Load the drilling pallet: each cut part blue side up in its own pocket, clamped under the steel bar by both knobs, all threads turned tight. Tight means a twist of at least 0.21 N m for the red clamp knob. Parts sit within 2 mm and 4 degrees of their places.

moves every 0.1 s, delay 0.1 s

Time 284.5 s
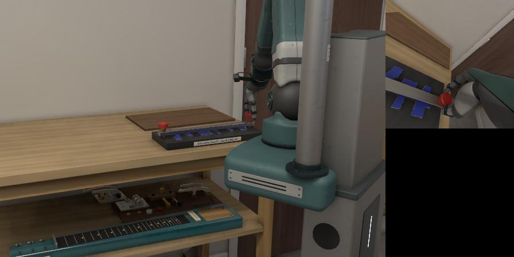C515 R549596655500600500494500600015t509524625i520564626m506544570e558478566

Rt508501500i497500500
Rt506498500i499503500
Rt505497500i499505500
Rt500497499i501504499
Rt491500499i508501499
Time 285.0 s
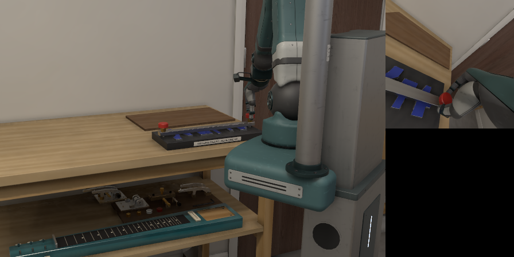C515 R549596654500600500494500600020t518521625i515569626m506544570e558478566

Rt483504500i515496500
Rt482508500i517493500
Rt488509500i510492500
R501500500t497509499i502491499
Rt504510500i496491499
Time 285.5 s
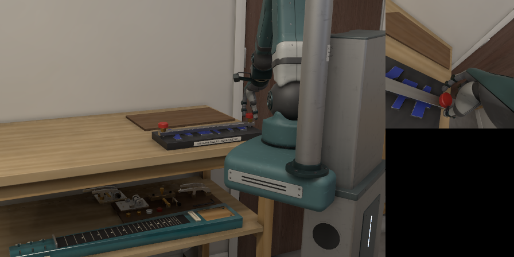C515 R549596655500600500494500600011t498527625i533562625m506544570e558478566

Rt507509499i495491498
Rt508505500i496494499
Ri496495498
Rt509504499i494496498
Rt511504499i493497498
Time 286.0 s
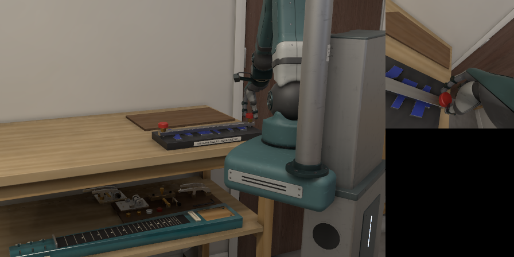C515 R550596655500600500494500600007t501530625i530559625m506544570e558478566

R499500500t512504499i492497498
Rt513505499i492496498
Rt513506499i492495498
Rt513508498i494494498
Rt511509498i496493498
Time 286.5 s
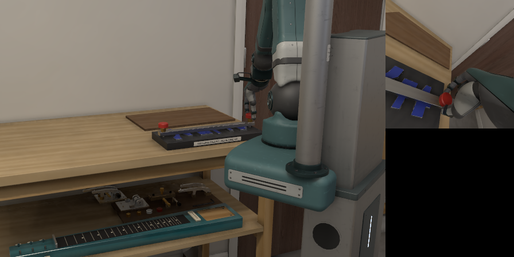C515 R549596655500600500494500600015t510523625i519564625m506544570e558478566

Rt507500500i497502500
Rt505497500i498505500
Rt503497500
Rt495498500i506503500
Rt486502500i513499500
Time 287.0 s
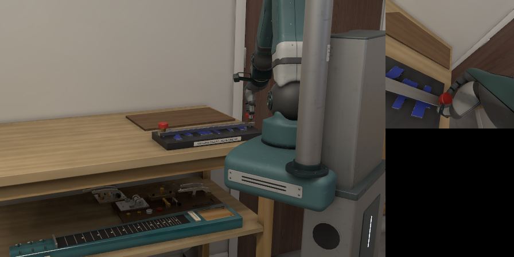C515 R549596655500600500494500600021t517520625i515569625m506544570e558478566

R501500500t482506500i518494500
Rt485509500i513492500
Rt494509499i506491499
Rt502510499i498491498
Rt507510499i495490498
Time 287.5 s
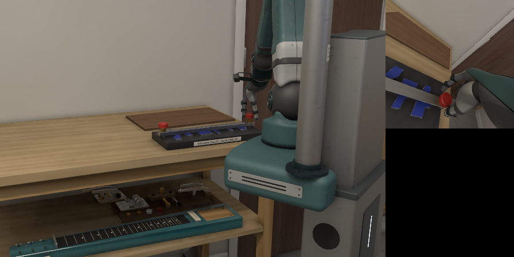C515 R549596655500600500494500600008t499529625i533561625m506544570e558478566

Rt508506500i495493499
Ri495495499
Rt508504500i494496499
Rt510504499i494497498
R500500500t512504499i493497498
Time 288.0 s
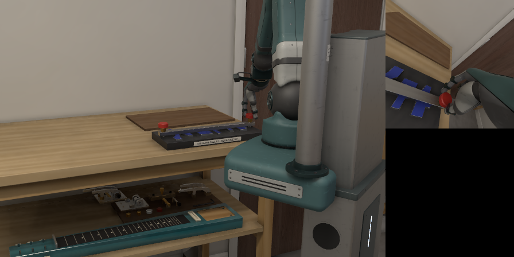C515 R549596655500600500494500600008t501529625i528560626m506544570e558478566

Rt513505499i492497498
R500500500t513506498i492496498
Rt512507498i492494498
Rt511509498
Rt507501500i497501500
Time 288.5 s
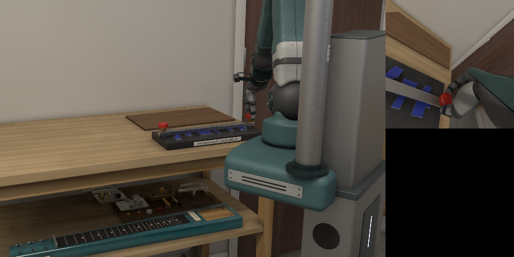C515 R549596655500600500494500600016t512523625i517564625m506544570e558478566

Rt505498500i499504500
Rt503497500i499505500
Rt498497500i503504500
Rt489500500i510501500
Rt482504500i516496500
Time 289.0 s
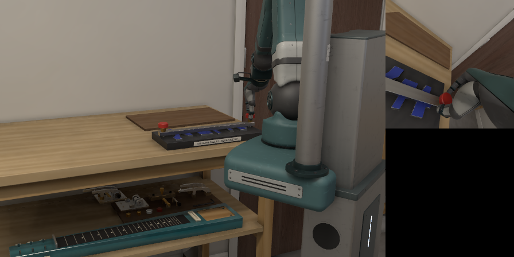C515 R549596655500600500494500600021t517520625i516570626m506544570e558478566

Rt482508500i516492500
Rt490509499i509492499
Rt499510499i501491499
Rt506510499i496490498
Rt507509499i494491498
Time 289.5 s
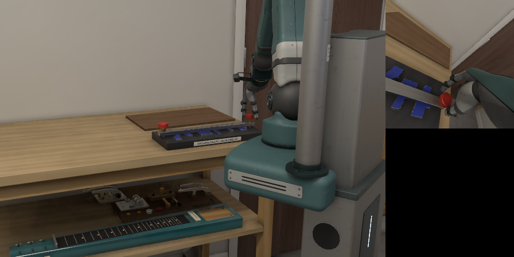C515 R549596654500600500494500600007t499530624i532560625m506544570e558478566

Rt508505500i496495499
Rt508504500i495496499
Rt510504500i494497499
Rt511504499i493497498
Rt512504499i492497498
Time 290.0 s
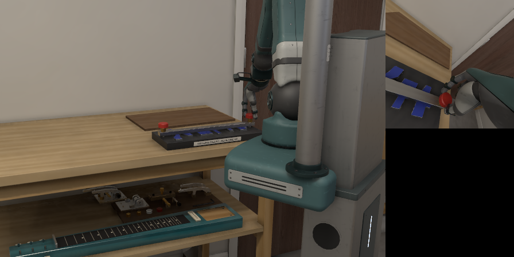C515 R549596655500600500494500600009t502528625i528560626m506544570e558478566

Rt513506499i492496498
Rt513507498i492495498
Rt511508498i494494498
Rt510509498
Rt505499500i498503500
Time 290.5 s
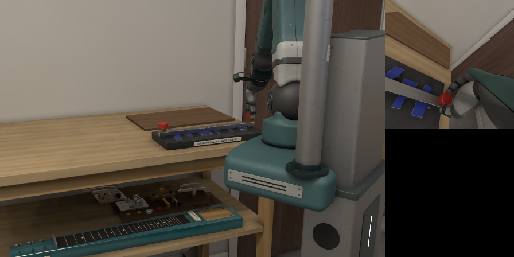C515 R549596655500600500494500600016t514523625i516564625m506544570e558478566

Rt504497500i499505500
Rt501497500i501505500
Rt493498500i507503500
Rt485502500i514498500
Rt482507500i517493500
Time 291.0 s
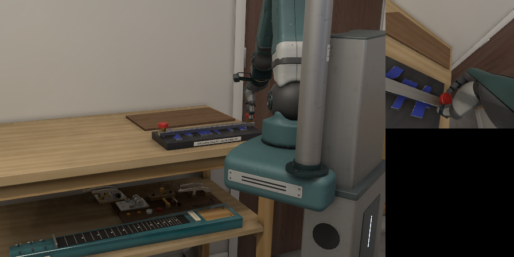C515 R549596655500600500494500600021t514520625i519570625m506544570e558478566

Rt487509500i512492500
Rt495509499i504491499
Rt503510499i497491498
Rt506510499i494490498
Rt507506500i495494499
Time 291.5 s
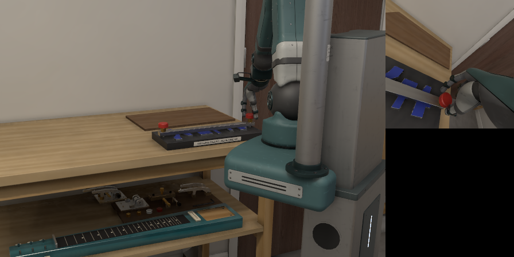C515 R549596654500600500494500600006t499530624i531558625m506544570e558478566

Rt508505500
Rt509504499i495496498
Rt510504499i493497498
Rt512504499i492497498
Rt513505499i492497498
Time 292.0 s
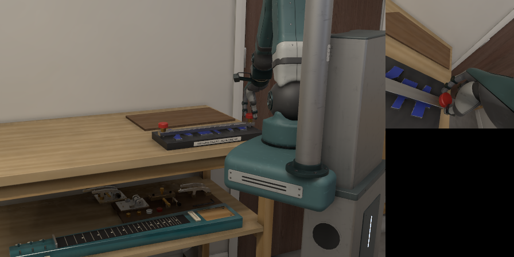C515 R549596655500600500494500600010t503527624i527561625m506544570e558478566

Rt513506499i492495498
Rt512508498i493494498
R500500500t510509498
Rt506500500i497501500
Rt504497500i499504500
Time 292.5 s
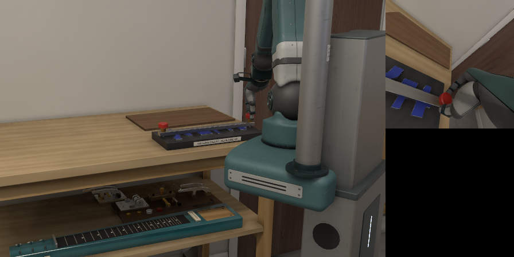C515 R549596655500600500494500600016t515523625i515565625m506544570e558478566

Rt502496500i499505500
Rt496497500i504504500
Rt488501500i512500500
Rt482506500i517495500
Rt484509500i515492500
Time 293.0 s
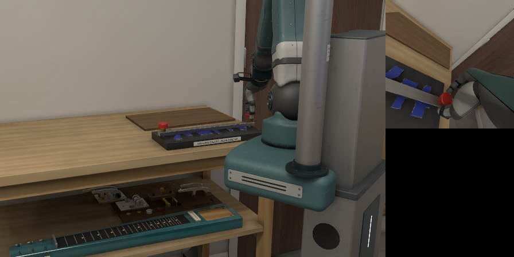C515 R549596655500600500494500600021t510520625i522569626m506544570e558478566

Rt491509499i507492499
Rt501510499i500491498
Rt506510499i495490498
Rt508506500i495493499
Ri495495499
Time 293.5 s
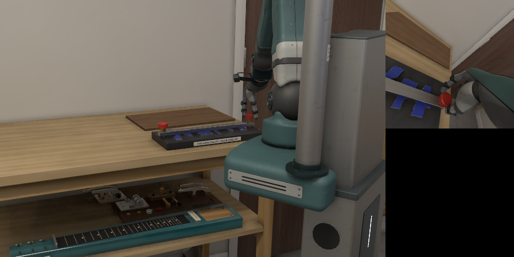C515 R549596654500600500494500600005t500531624i531558625m506544570e558478566

Rt508504500i494496499
Rt509504499i494496498
Rt511504499i493497498
Rt512505499i492496498
Rt513506499i492495498
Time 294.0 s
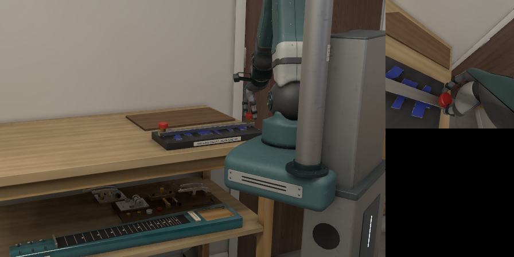C515 R549596655500600500494500600012t505526625i525562626m506544570e558478566

Rt512507498i492494498
Rt511508498
Rt507501500i496501500
Rt505498500i499503500
Rt503497500i499505500
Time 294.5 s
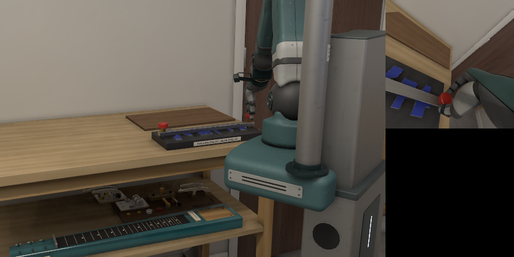C515 R549596655500600500494500600017t516523625i515566626m506544570e558478566

Rt499497499i501504499
Rt491499500i508502500
Rt484503500i515497500
Rt482508500i517493500
Rt488509500i511492500
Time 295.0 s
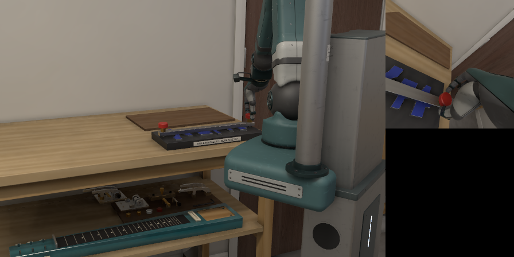C515 R549596655500600500494500600020t506521625i526568626m506544570e558478566

Rt497510499i503491499
Rt504510499i496490498
Rt507509499i494490498
Rt507505500i495494499
Rt508504500i495495499
